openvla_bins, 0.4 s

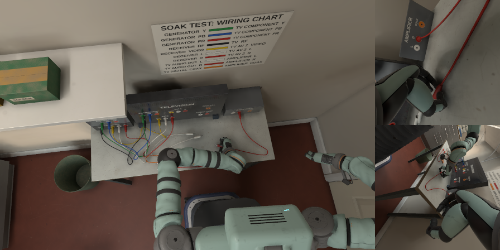R 557 131 1103, 7 -13 99, -98 -18 5, 8, tips 15 24 90, 15 54 92, 5 36 62. L 162 105 1239, -40 18 90, -19 94 -28, 3, tips 14 -28 90, 15 -50 91, 6 -36 62. Base. Camera 1218, 0 -28 -96

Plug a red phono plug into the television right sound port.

128 128 128 128 128 128 26 128 128 128 128 128 128 128 128 128 128 127 124 128 128 128 0 128 123 126 129 132 125 128 128 124 128 128 128
